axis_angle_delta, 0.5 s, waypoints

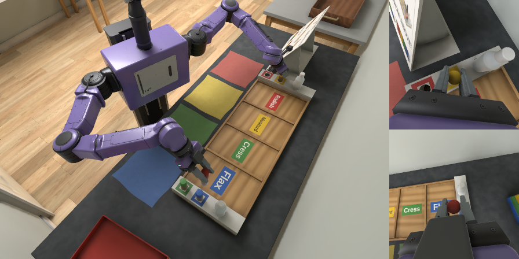R 613 -85 1047, 61 26 -75, 39 -92 0, 30. L 322 654 900, 12 57 -81, 98 -21 0, 27. Base. Camera 864 -283 1800, -47 30 -83, 56 83 -3

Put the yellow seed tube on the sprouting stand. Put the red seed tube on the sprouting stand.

right position: 0.0 0.0 0.0; gripper: 2.0
left position: -0.1 0.0 -0.1; rotation: -0.94 0.35 0.00 0.5; gripper: 5.0
base: 0.0 0.0 0.0
